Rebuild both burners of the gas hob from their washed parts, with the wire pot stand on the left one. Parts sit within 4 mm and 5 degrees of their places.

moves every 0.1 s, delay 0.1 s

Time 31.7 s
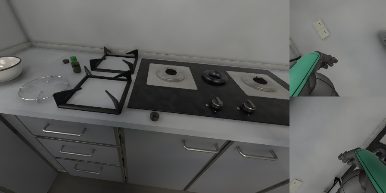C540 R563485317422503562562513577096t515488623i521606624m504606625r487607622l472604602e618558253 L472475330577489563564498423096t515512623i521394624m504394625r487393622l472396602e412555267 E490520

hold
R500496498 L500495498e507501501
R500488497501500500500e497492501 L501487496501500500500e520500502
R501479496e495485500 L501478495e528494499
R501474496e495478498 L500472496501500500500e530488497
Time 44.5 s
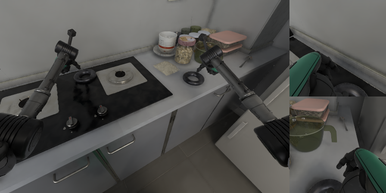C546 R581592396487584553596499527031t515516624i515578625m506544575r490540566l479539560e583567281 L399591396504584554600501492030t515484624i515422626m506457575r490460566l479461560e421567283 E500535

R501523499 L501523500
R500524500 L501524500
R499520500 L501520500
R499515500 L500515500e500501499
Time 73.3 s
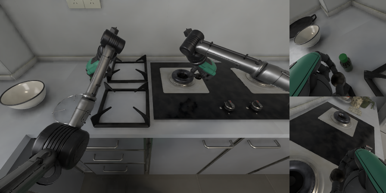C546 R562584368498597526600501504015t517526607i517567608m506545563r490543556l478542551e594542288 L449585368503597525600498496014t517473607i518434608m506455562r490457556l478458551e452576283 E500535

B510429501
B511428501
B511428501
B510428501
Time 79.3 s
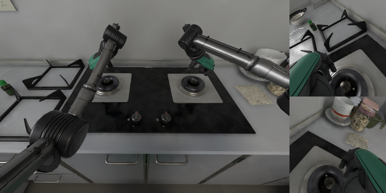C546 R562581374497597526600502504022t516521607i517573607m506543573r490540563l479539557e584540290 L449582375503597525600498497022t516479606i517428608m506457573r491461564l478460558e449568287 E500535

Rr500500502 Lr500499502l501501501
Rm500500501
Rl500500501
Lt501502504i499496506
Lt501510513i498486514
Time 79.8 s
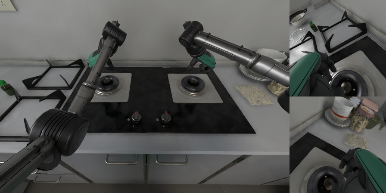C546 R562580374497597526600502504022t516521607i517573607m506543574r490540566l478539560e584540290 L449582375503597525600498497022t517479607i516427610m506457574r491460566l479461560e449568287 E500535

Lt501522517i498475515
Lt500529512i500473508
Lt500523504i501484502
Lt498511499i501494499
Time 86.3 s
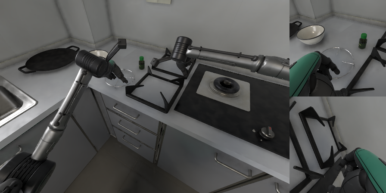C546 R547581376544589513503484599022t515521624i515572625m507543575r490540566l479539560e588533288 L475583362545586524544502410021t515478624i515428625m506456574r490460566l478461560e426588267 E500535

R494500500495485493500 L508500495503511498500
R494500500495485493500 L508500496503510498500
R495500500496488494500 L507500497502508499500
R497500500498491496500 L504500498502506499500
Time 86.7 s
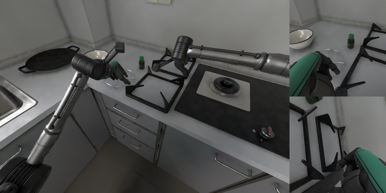C546 R544581376551585517480492598022t515521624i515572625m507543575r490540566l479539560e589531288 L479583361550584520530505405021t515478624i515428625m506456574r490460566l478461560e424589265 E500535

R498500500499495498500 L502500499
L500500499500501500500
hold
hold
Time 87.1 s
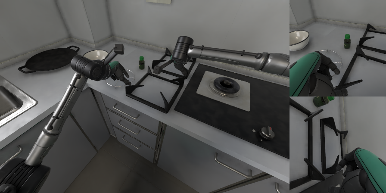C546 R544581377552583519474494596022t515521624i515572625m507543575r490540566l479539560e589531288 L479583360551584519526506404021t515478624i515428625m506456574r490460566l478461560e423589264 E500535

hold
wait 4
R500510502 L499510502
R501520505 L499521505
R502526504 L500526505
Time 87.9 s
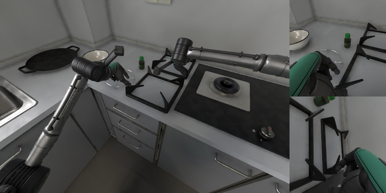C546 R544584377552584519474494596022t515521624i515572625m507543575r490540566l479539560e589531288 L479586361551584519526506404021t515478624i515428625m506456574r490460566l478461560e423589264 E500535

R501524503500500501500 L501524503
R500520501e497506501 L500520501
R500513500 L500514500
R500506499 L500508499
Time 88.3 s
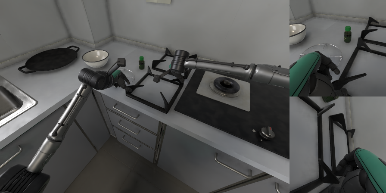C546 R544594379551584519475494597022t515521624i515572625m507543575r490540566l479539560e587536289 L479595362551584519526506404021t515478624i515428625m506456574r490460566l478461560e423592260 E500535

hold
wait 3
Rt500503500i500498500 Lt500497500i500501500
Rt500505500i500496500 Lt500495500i500503500
Rt500505500
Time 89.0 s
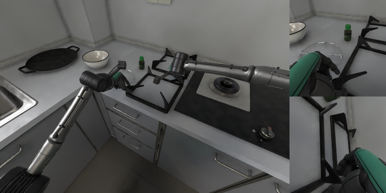C546 R544595378551584519475494597018t515524624i515571625m507543575r490540566l479539560e587536289 L479597362551584519526506404018t515476624i515429625m506456574r490460566l478461560e423592259 E500535

Rt500504500i500496500 Lt500496500i500504500
Rt500504500i500496500 Lt500496500
Rt500504500i500496500 Li499504500
Rt500504500i500496500 Lt499497500
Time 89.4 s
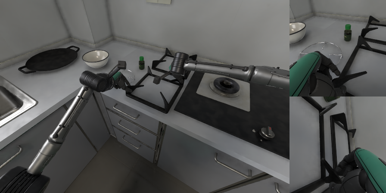C546 R544595378551584519475494597011t515529624i515566625m507543575r490540566l479539560e587536289 L479597362551584519526506404012t516471624i515433625m506456574r490460566l478461560e423592259 E500535

Rt500504500i500496500 Lt500497500i500504500
Rt500504500i500496500 Lt500497500i501504500
Rt499504500i500496500 Lt500497500i501504500
Rt500504500i501496500 Lt500496500i500504500
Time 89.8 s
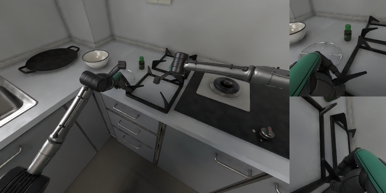C546 R544595378551584519475494597004t515534624i515561625m507543575r490540566l479539560e587536289 L479597362551584519526506404006t515468624i516437625m506456574r490460566l478461560e423592259 E500535

Rt500504500i501496500 Li500504500
Rt500504500i500495500 Lt500496500i500504500
Rt500504500i500496500 Lt499496500i500504500
Rt500499500i500495500 Li500504500
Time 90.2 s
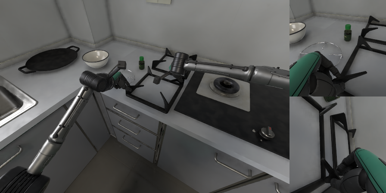C546 R544595378551584519475494597000t515537625i516556626m507543575r490540566l479539560e587536289 L479597362551584519526506404000t515464624i516442625m506456574r490460566l478461560e423592260 E500535

R500500500i501495500 Lt500496500i501505500
Rt501509497i501493497m500500499 Lt500501500i500505500
Rt503526490i505478489m500500497r500500498l500500498 Lt501493498i501507498
Rt505539480i508466478r500500497 Lt502477490i504522489m500500498r500500498l501499498
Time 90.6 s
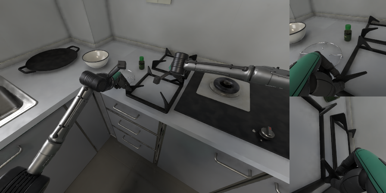C546 R544595378551584519475494597000t515537624i516553626m507543574r490540566l479539560e587536289 L479597362551584519526506404000t515463625i516445626m506456574r490460566l478461560e423592259 E500535

Rt506541476i509463474m500500497l500500497 Lt505463480i508534479m500500497r500500497
Rm500500497r500500497 Lt506460476i508537474m500500497r500500497l501500497
Rm500500497r500500497l501500498 Li508537475m500500497r500500497l501500497
Rm500500497r500500497l501501498 Lm500500497r500500497
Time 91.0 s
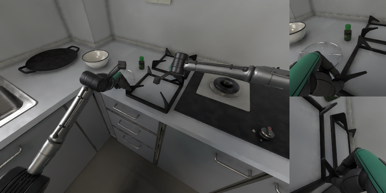C546 R544595378551584519475494597000t515540624i517553625m507543570r490540562l479539556e587536289 L479597362551584519526506404000t515460624i516447625m506456571r490460563l479461557e423592259 E500535

Rm500500497r500500497l500501498 Lm500500497r500500497l500500498
Lm500500497r500500497l500500498
Rt506539477m500500497r500501497l500500498
Lm500500497r500499497l500499498
Rm500500497l500501498 L499499500
L499498500m500500497l500499498
Rm500501498r499501499l500501499
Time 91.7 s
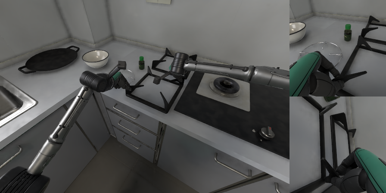C546 R544595378551584519475494597000t515540624i516553625m507544564r491541557l478541552e587536289 L479597362551584519526506404000t515460624i516447625m506456564r490459557l478459552e423592259 E500535

Lm500499498r500499499l500499499
hold
Rr500502499l500500499
R500493500 L500493500r499498499
R500483500 L500482500e496494508
R499473500 L500473499
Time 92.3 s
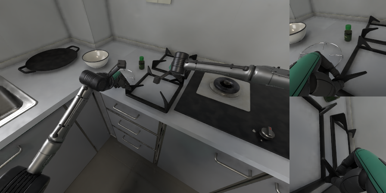C546 R544593378551584519475494597000t515540624i516553625m507545563r490543556l478542551e587536288 L479595362551584519526506404000t515460624i516446625m506455563r490457556l478459551e423592259 E500535

R498469500 L499469497
R497470503500497500500 L499471494500497500500
R496476506500493500500 L500476491500493500500
R494482510500490500500 L501482488500490500500
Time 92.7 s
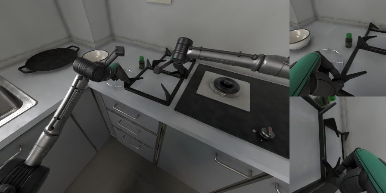C546 R543582379550584520471494596000t515540624i516553625m507545563r490543556l478542551e588532288 L479584361551584521529506405000t515460624i516446625m506455563r490457556l478459551e423589264 E500535

R491486512500488500500 L501487485500488500500
R489489513500487500500e497494501 L501489484500487500500
R489490513500486500500 L502490484500487500500
R489489512500486500500 L503490484500487500500
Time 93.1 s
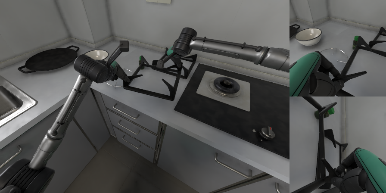C546 R539577386545584530453495588000t515540624i517553625m507545563r490543556l478542551e587529289 L480578355546583531548506413000t515460624i516446625m506455563r490457556l478459551e426591263 E500535

R488490512501486500500 L504490485500487500500
R488490512501487500500 L505490485500487501500
R488490511500487500500 L504491486500487501500
R489491509500489501500 L504492488499489500500
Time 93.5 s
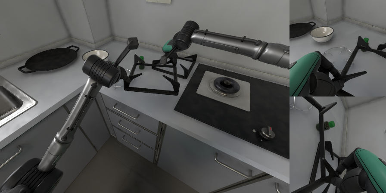C546 R534574391540584537438495578000t515540624i517553625m507545563r490543556l478542551e585529290 L481575350539583539563506422000t515460624i516446625m506455563r490457556l478459551e430591264 E500535

R492493507501491501500 L504493491499492500500e504496507
R495495504501494500500 L502494494500495500500e499495507
R498496501 Le498497503
hold
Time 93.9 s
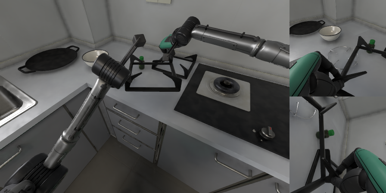C546 R530572394535584542429494571000t516540624i517553625m507545563r490543556l478542551e583529290 L482573347535583543571506430000t515460624i516446625m506455563r490457556l478459551e433590266 E500535

hold
L500499498
B500498499
B499490494
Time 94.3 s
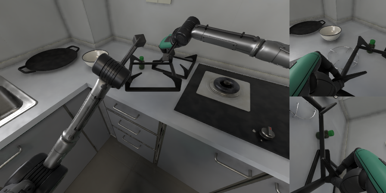C546 R530572394535584542429494570000t516540624i517553625m507545563r490543556l478542551e583529291 L482574347535583542571506430000t515460624i516446625m506455563r490457556l478459551e433590266 E500535

B497479487
B496469480
B495460475
L503497498500500501500 B494452470
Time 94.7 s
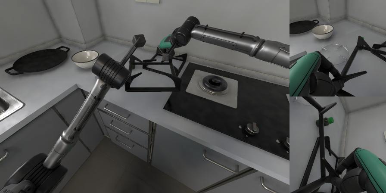C546 R530572394535584542429494570000t516540624i517553625m507545563r490543556l478542551e583529291 L483574347535583542571506430000t515460624i516446625m506455563r490457556l478459551e433590266 E500535

B493447467
B492445464
B492444464
B493445465
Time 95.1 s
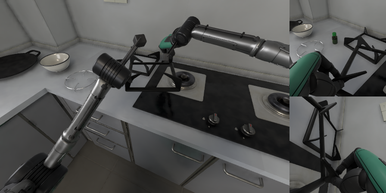C546 R530572394535584542429494571000t516540624i517553625m507545563r490543556l478542551e583529290 L482574347535584542571506430000t515460624i516446625m506455563r490457556l478459551e433590266 E500535

Rt505540476i508463475 B493449468
B494455471
B495463476
B497472482
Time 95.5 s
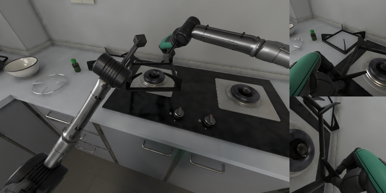C546 R530572394535584542429494571000t516540624i517553625m507545563r490543556l478542551e582529291 L482573347534584542571506430000t515460624i516446625m506455563r490457556l478459551e432590266 E500535

B498483490
B500492495
B501490493
Lt505462478 B503479486
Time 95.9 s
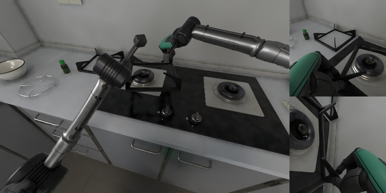C546 R530572394535584542429494571000t516540624i517553625m507545563r490543556l478542551e582529291 L483573347535584542571506430000t515460624i516446625m506455563r490457556l478459551e433590266 E500535

B505465477
B507453468
B507445463
B507440460
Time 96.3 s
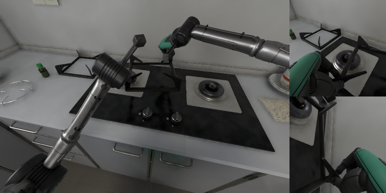C546 R530572394535584542430494571000t516540624i517553625m507545563r490543556l478542551e583529290 L482574347535584542571506430000t515460624i516446625m506455563r490457556l478459551e433590266 E500535

B507438458
B508440459
B507445462
B506452468
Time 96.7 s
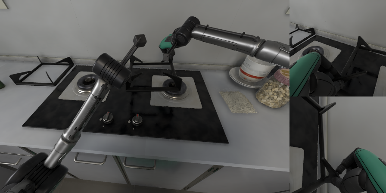C546 R530572394535584542429494571000t516540624i517553625m507545563r490543556l478542551e578529291 L482573347535584542571506430000t515460624i516446625m506455563r490457556l478459551e429590265 E500535

B505462475
B504476483
B502490492
hold
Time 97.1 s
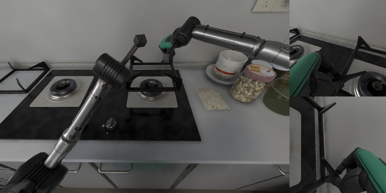C546 R530572394534584542430493571000t516540624i517553625m507545563r490543556l478542551e581529291 L482573347534584542571506430000t515460624i516446625m506455563r490457556l478459551e431590266 E500535

hold
hold
hold
hold
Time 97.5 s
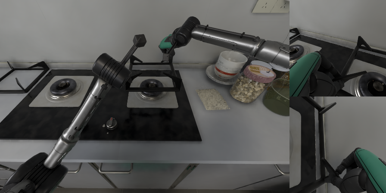C546 R530572394535584542429494571000t516540624i517553625m507545563r490543556l478542551e583529291 L483573347535584542571506430000t515460624i516446625m506455563r490457556l478459551e433590266 E500535

hold
hold
hold
Li509538474
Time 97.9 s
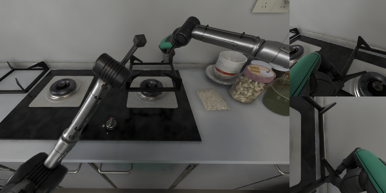C546 R530572394535584542429494571000t516540624i517553625m507545563r490543556l478542551e583529291 L483574347535584542571506430000t515460624i516446625m506455563r490457556l478459551e433590266 E500535

hold
R500505496 L500506496
R500519490501500500500 L500519491
R500530488 L499530489501501500500
